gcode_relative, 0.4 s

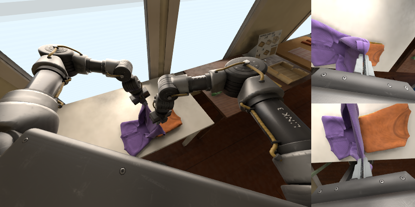R 388 71 214, -3 11 -99, 70 -71 -10, 4. L 502 186 213, 15 -23 -96, 68 -68 27, 5. Base. Head 14 54. Camera 121 18 788, 56 14 -81, 25 -97 0

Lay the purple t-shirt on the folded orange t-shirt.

T1 G91 G1 X27.5 Y-30.0 Z-8.3 A-2.4 B-2.1 C0.1 S4.6
T2 G91 G1 X30.7 Y-31.7 Z-10.1 A0.0 B0.0 C0.0 S4.1
